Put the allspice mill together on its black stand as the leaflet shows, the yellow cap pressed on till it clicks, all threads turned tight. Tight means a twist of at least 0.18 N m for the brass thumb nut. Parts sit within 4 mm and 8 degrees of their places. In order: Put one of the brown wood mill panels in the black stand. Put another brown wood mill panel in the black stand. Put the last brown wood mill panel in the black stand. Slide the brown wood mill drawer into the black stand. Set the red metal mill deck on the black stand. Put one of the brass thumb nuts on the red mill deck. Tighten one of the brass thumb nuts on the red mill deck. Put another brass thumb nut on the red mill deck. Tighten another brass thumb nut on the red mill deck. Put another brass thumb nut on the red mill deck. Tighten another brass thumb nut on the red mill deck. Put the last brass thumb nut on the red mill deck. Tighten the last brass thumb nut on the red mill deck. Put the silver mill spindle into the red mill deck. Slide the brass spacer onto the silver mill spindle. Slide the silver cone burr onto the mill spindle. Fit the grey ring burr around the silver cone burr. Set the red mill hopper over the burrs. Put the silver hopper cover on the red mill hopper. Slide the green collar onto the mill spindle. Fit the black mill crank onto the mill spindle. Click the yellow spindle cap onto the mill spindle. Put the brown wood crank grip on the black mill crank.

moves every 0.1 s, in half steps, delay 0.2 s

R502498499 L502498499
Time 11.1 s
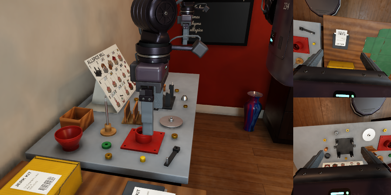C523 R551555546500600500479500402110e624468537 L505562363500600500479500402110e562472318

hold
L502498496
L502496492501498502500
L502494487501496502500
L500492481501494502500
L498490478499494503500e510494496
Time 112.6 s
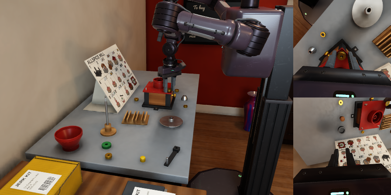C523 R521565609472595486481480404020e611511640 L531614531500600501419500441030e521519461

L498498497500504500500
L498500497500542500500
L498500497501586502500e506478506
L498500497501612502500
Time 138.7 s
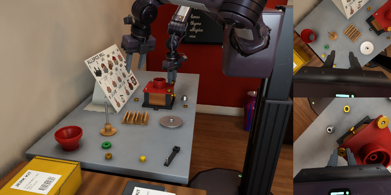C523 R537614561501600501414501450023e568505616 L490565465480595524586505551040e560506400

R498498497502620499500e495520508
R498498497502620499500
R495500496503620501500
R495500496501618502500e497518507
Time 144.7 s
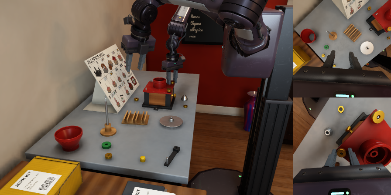C523 R537614560501600500424500436033e568504615 L490565465480595524586505551040e560506400

hold
hold
hold
R500500500500512500500
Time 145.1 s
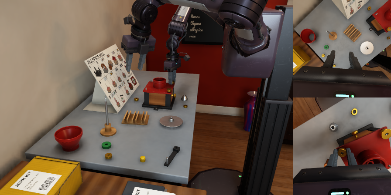C523 R538614561501600500444501417025e568503614 L490565465480595524586505551040e560506400

R502500499500554500500
R502500499500596500500
R502500499502616499500e495518508
R502500499502618499500
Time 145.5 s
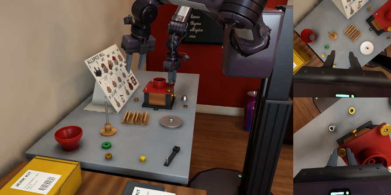C523 R538614561501600500424501435025e568505616 L490565465480595524586505551040e560506401

R499500498502618499500
R499500498502620499500
R499500498502620499500e495520508
R499500498500620500500
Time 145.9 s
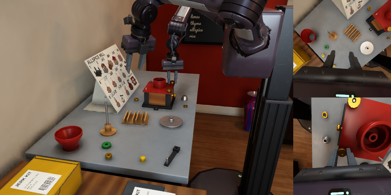C523 R538614561501600500400501505025e568508618 L490565465480595524586505551040e560506401

R499500498500620500500
R499500498502620499500
R499500498502620499500e496518505
R497500499501620502500
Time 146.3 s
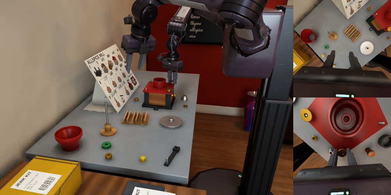C523 R538614561502600500441501581025e568513620 L490565465480595524586505551040e560506401

R497500499501620502500
R497500499503620501500e498516504
R497500499503618501500
R498500501503618501500e499496498
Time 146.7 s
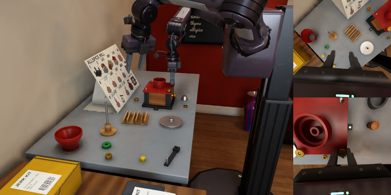C523 R538614560502600499526501596024e568517622 L490565465480595524586505551040e560506400

R498500501501620502500e500490496
R500500500503620501500
R501500497502618499500e496510500
R499500498500620500500e498496497
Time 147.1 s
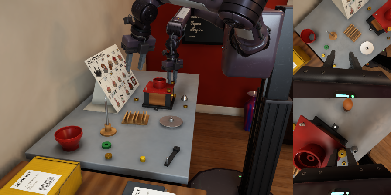C523 R538614561501600499591500540024e568517622 L490565465480595524586505551040e560506401

R499500498500620500500
R499500498502620499500e496510500
R499500498502618499500e496492493
R499500498502618499500e497492495
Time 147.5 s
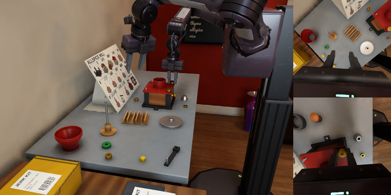C523 R538614561500600499589499455023e568518623 L490565465480595524586505551040e560506401

R497500499500620500500
R497500499500608500500e498516504
R497500499500566500500
hold
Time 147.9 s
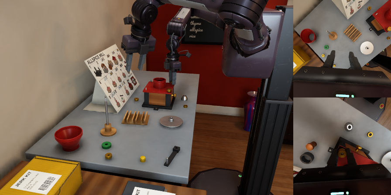C523 R538614560501600500512500401023e568519623 L490565465480595524586505551040e560506401

hold
R500500500500500500500
hold
hold
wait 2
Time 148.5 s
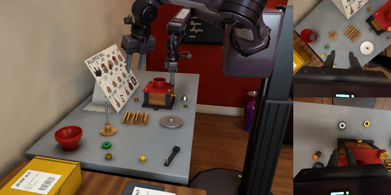C523 R538614560501600500494500400023e567520623 L490565465480595524586505551040e560506401

R503500501
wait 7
R503498501500500500510
hold
hold
hold
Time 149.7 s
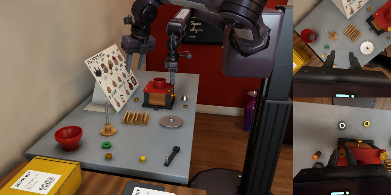C523 R538614560501600500493500400023e568520623 L490565465480595524586505551040e560506400

hold
hold
R501500502500494500500
R498500501499454503500
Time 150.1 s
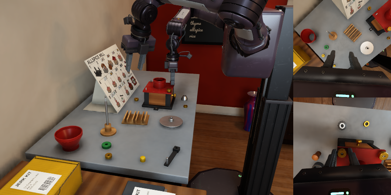C523 R538614560501600500493500400033e568520623 L490565465480595524586505551040e560506400

R497500499498410501500
R500500500498388501500e498484492
R503500501498386501500
R503498501498384501500e499480491
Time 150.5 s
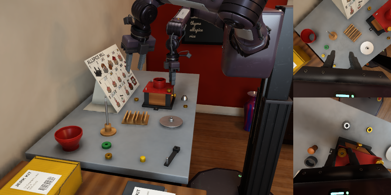C523 R537614560501600500528499404033e567519622 L490565465480595524586505551040e560506400

R503500501498386501500
R501498502498384501500
R501498502498384501500e500478488
R501498502498386501500
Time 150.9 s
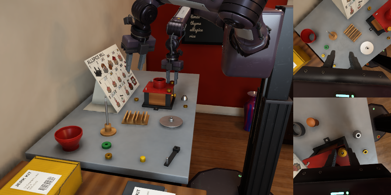C523 R537614560501600499591499459033e568515621 L490565465480595524586505551040e560506400

R503500501498386501500
R503500501498386501500e497482488
R501498502498386501500
R503498501498384501500
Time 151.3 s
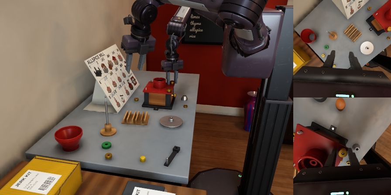C523 R537614560501600499590499544033e568511619 L490565465480595524586505551040e560506400

R503500501498384501500e498478482
R503500501498386501500
R501498502498386501500e498498497
R501498502498384501500
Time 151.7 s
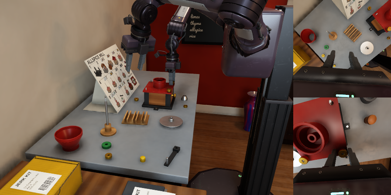C523 R537614560502600500524500597033e568506616 L490565465480595524586505551040e560506400

R501500502498386501500
R503500501498384501500e497504499
R503498501498384501500
R501498502498386501500e499502498
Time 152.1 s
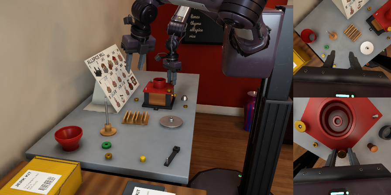C523 R537614560501600500441501581033e567504615 L490565465480595524586505551040e560506400

R501498502498384501500e498504501
R503500501498384501500
R503500501498394501467e499496494
R503498501500434500500
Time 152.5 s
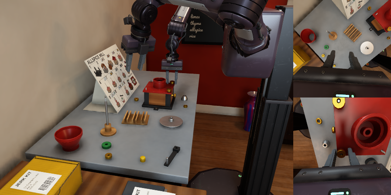C523 R537614560501600500400501506033e568505615 L490565465480595524586505551040e560506400

hold
R501500502500496500500
R497500499
hold
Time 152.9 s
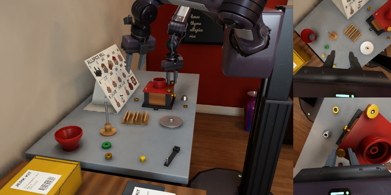C523 R538614560501600501410502457027e568503614 L490565465480595524586505551040e560506400

R497500499498510501500
R497500499500550500500
R497500499501592502500
R497500499501612502500
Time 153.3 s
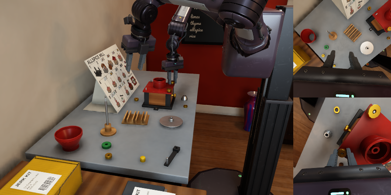C523 R538614560501600500409501458025e568504615 L490565465480595524586505551040e560506401

R497500499501616502500
R497500499501618502500
R497500499501618502500e497518507
R497500499503616501500
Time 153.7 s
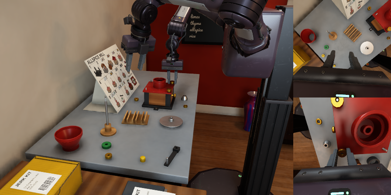C523 R538614560502600500405501532025e567509618 L490565465480595524586505551040e560506401

R497500499503616501500
R497500499501618502500
R496500498501618502500e498522508
R496500498503616501500
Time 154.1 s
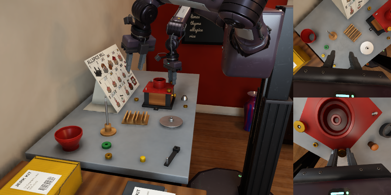C523 R538614560502600500463501593025e567513620 L490565465480595524586505551040e560506401

R496500498503616501500e496514500
R496500498503618501500
R496500498503618501500
R496500498501618502500e498498497
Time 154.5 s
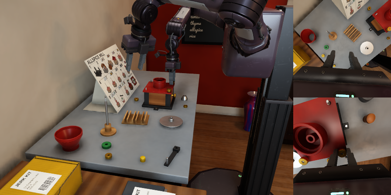C523 R538614560502600499556499583024e567518622 L490565465480595524586505551040e560506401

R496500498501614502500
R496500498501592502500e497504499
R496500498500572500500
R496500498500562500500
